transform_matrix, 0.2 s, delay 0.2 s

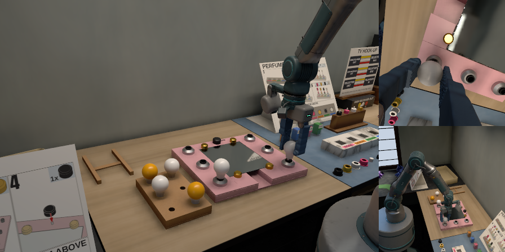R 460 -82 86, 0 1 -100, 99 13 0, 42. Base. Camera -196 572 514, 83 -40 -39, -42 -91 4
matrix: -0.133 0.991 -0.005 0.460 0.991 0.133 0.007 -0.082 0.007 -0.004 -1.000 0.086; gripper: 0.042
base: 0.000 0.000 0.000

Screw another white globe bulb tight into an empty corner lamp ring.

matrix: 0.767 0.642 -0.002 0.453 0.642 -0.767 0.005 -0.101 0.002 -0.005 -1.000 0.083; gripper: 0.034
